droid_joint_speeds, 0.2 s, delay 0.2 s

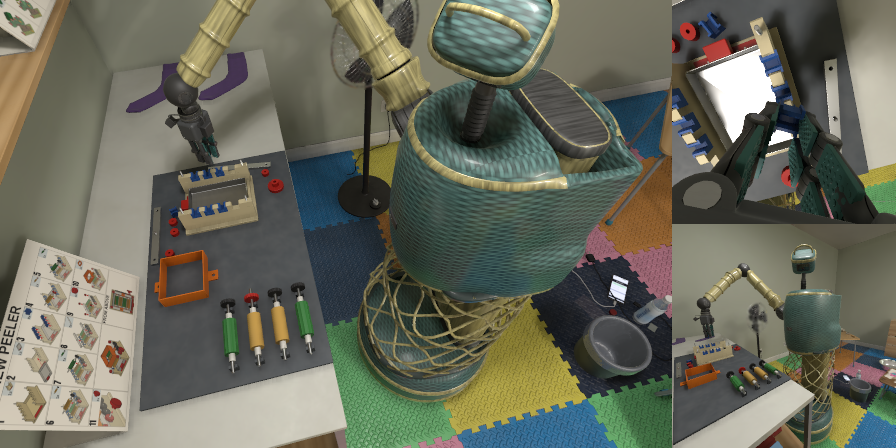R joints 152 32 5 109 -41 -49 52, 680 -394 172, 0 1 -100, -56 -83 -1, 23. Torso joints 554. Base. Camera 434 568 1012, -9 -58 -81, -98 20 -4

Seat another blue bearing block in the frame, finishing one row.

[0.08, 0.28, 0.00, 0.31, -0.49, -0.01, -0.82, 0.89, 0.003, 0.000, 0.000, 0.00]
